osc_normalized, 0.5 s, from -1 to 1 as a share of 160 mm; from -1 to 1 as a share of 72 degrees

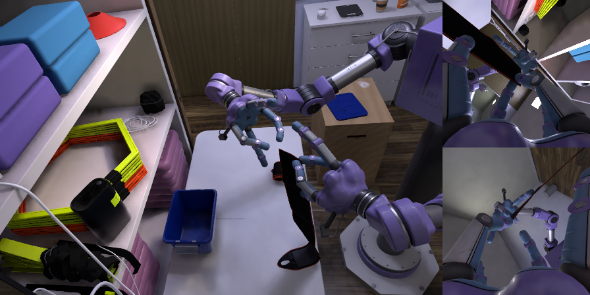R 692 -190 541, 0 98 -21, -100 0 0, 27, tips 0 -24 179, 143 0 161, 0 23 178, -145 0 158. L 692 -68 546, 0 -98 -17, 100 0 0, 0, tips 0 9 180, 115 0 177, 0 -9 180, -115 0 177. Camera 1078 303 1140, -30 -66 -69, -83 54 -15

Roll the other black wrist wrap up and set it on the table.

[0.034, 0.096, -0.011, 0.008, -0.004, 0.000, 0.72, 0.000, 0.000, 0.000, 0.000, 0.000, 0.000, 0.000, 0.000, 0.000, 0.000, 0.000, 0.000, 0.000, 0.000, 0.000, 0.000, 0.000, 0.000, 1.00, 0.000, 0.000, 0.000, 0.000, 0.000, 0.000, 0.000, 0.000, 0.000, 0.000, 0.000, 0.000]
